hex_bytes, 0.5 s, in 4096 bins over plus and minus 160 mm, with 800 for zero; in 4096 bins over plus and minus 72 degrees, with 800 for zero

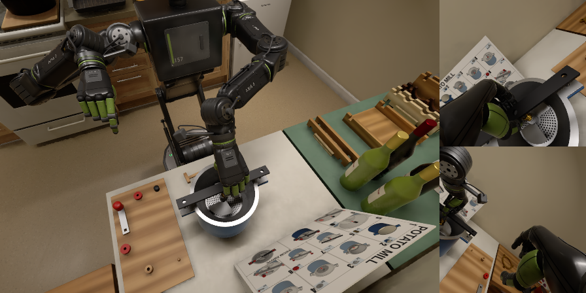R -267 415 364, 9 88 -47, 38 -47 -80, 32, tips 15 15 124, 15 79 125, 7 44 74, -10 40 66, -22 39 59. L 18 564 264, 0 100 0, -34 0 94, 24, tips 15 -26 124, 21 -65 125, 4 -65 125, -13 -64 122, -28 -62 109. Base. Camera 759, 0 81 58, 100 0 0

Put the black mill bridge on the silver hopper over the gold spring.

800800800800800800AB080080080080080080080080080080080080080080080080780586C800800800E908008008008037F480B80A7FC810800800800800800800800800800
